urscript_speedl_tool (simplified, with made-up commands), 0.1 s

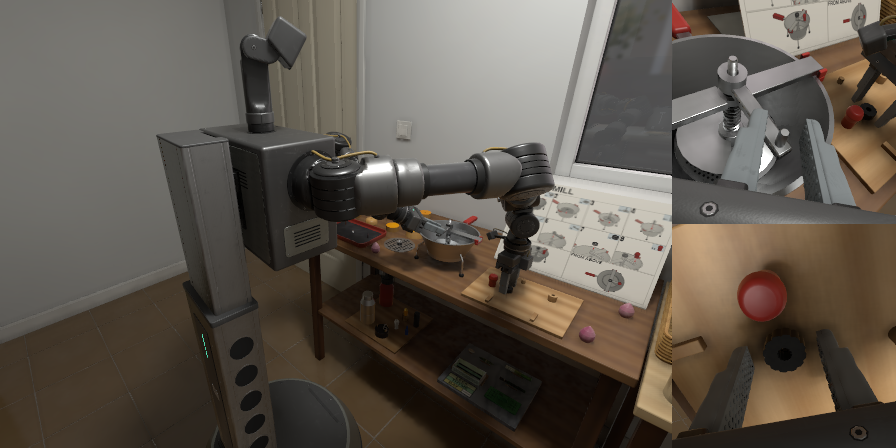R 499 591 851, 0 100 0, 78 0 62, 47. L 322 469 1003, 90 43 4, 4 0 -100, 25. Base. Camera 623, -1 41 91, 100 2 0

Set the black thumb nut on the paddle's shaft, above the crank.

right: speedl(in_tool([0.000, 0.000, 0.000, 0.00, 0.00, 0.00]), a=5)
right: rq_move(215)
left: speedl(in_tool([0.004, -0.001, 0.002, 0.00, 0.04, 0.00]), a=5)
left: rq_move(254)
set_base([0.000, 0.000, 0.00])
